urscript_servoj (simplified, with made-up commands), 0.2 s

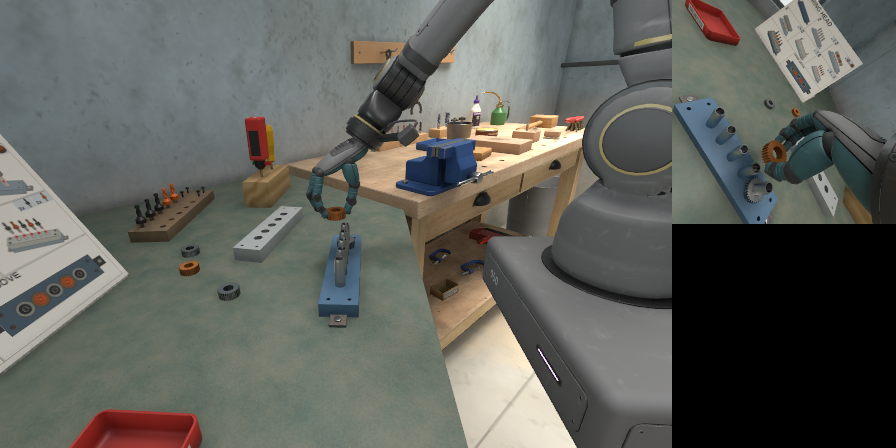R joints 48 7 12 129 58 32 -100, 406 -145 969, 1 -1 -100, 97 26 1, 25, tips 13 20 104, 20 58 105, 6 57 105. Torso joints 581. Base. Camera 348 378 1167, 10 -91 -39, -99 -9 -4
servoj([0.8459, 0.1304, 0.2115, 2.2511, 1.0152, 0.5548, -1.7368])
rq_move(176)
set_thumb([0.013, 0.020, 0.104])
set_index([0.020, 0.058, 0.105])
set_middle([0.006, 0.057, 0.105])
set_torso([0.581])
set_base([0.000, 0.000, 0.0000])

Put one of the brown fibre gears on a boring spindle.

servoj([0.8680, 0.1246, 0.1952, 2.2787, 1.0280, 0.5716, -1.7844])
rq_move(222)
set_thumb([0.014, 0.028, 0.103])
set_index([0.020, 0.053, 0.104])
set_middle([0.006, 0.054, 0.105])
set_base([0.000, 0.000, -0.0001])
